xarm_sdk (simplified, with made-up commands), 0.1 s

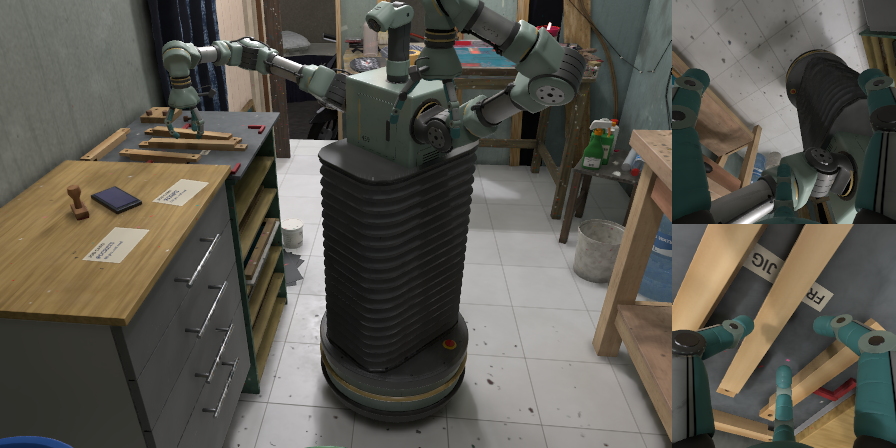R 450 -503 982, -1 0 -100, 72 70 0, 65, tips 0 -41 146, 35 20 146, -35 20 146. L 275 360 1210, 0 0 -100, 68 -74 0, 142, tips 0 82 147, 71 -41 147, -71 -41 147. Base. Camera 1110 1080 1599, -53 -68 -51, -78 63 -2
right.set_servo_cartesian([449.7, -502.6, 982.0, -179.7, -0.2, 134.3])
right.set_gripper_position(389)
right.move_thumb(0.0, -40.9, 146.5)
right.move_index(34.8, 20.3, 146.4)
right.move_middle(-34.9, 20.3, 146.4)
left.set_servo_cartesian([275.1, 359.7, 1209.7, 179.9, -0.1, 42.6])
left.set_gripper_position(850)
left.move_thumb(0.0, 82.0, 146.6)
left.move_index(71.1, -41.0, 146.5)
left.move_middle(-71.1, -41.0, 146.5)
base.move(0.0, 0.0, 0.0)

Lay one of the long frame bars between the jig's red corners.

right.set_servo_cartesian([448.2, -504.0, 982.0, -179.9, -0.2, 134.3])
right.set_gripper_position(394)
right.move_index(34.9, 20.6, 146.9)
right.move_middle(-34.9, 20.6, 146.9)
left.set_servo_cartesian([273.1, 358.0, 1210.7, 180.0, -0.2, 42.6])
base.move(-0.1, -0.2, -0.1)
